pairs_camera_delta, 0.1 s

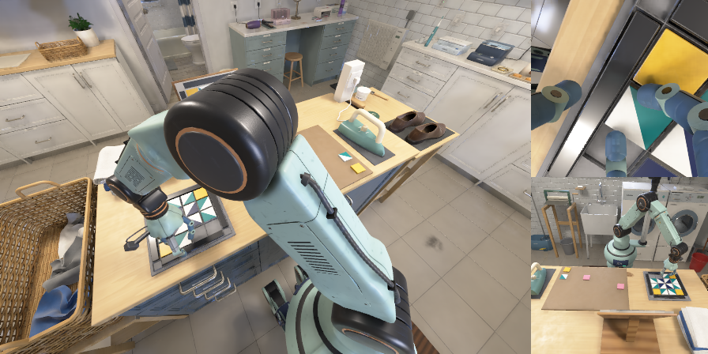R -263 204 555, 12 77 63, -44 -53 73, 47, tips 0 -41 147, 25 10 149, -25 11 150. Base. Camera 601, 0 -61 -79

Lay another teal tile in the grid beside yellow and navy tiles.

grip=-15 thumb thumb_x=+0 thumb_y=+0 thumb_z=+0 index index_x=-3 index_y=-1 index_z=-1 middle middle_x=+4 middle_y=-1 middle_z=-1
